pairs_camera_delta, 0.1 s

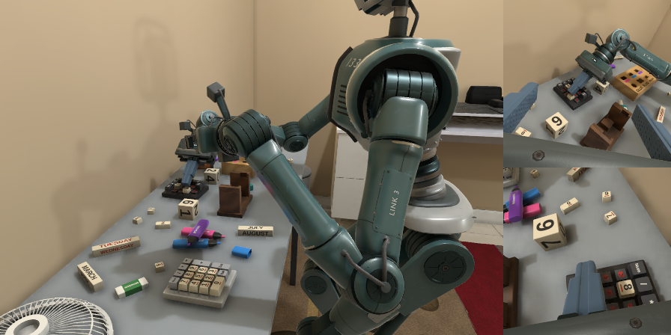R -183 38 967, -23 85 -47, -95 -10 29, 0. L -84 -58 737, -37 -2 93, 92 -14 37, 110. Base. Camera 426, 0 -94 -35

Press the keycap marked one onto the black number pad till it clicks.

R: position x=+0 y=+1 z=+0
